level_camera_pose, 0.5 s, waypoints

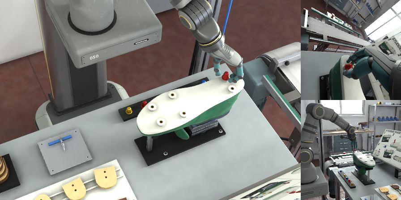R 246 1019 819, -1 100 -1, 92 1 -38, 23, tips 12 22 104, 20 57 105, 5 57 106. Base. Camera 1223, 4 81 58, 100 -5 0
R562755455499600499592501462023t500500500i500500500m500500500 B500500500

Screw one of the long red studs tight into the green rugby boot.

R562754455500600500579500561023t501500500
